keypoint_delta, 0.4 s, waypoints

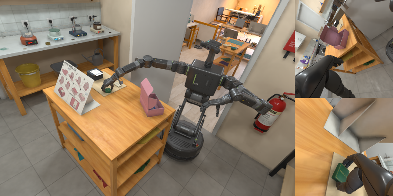R -268 933 1296, -11 97 23, -90 0 -44, 49, tips 15 14 124, 23 78 125, 6 78 125, -10 40 62, -21 39 56. L 553 785 924, -13 97 -22, 90 2 -44, 96, tips 15 12 123, 21 -105 124, 4 -106 125, -12 -107 122, -28 -103 103. Base. Camera 1807, 7 60 79, 99 -11 0

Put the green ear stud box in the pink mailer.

R500490500486500494513500507t501522496i499488498m499489497r500501495l500501496 L500500500496500502504500498t500500500i500500500m500500500r500500500l500499500 B500500500
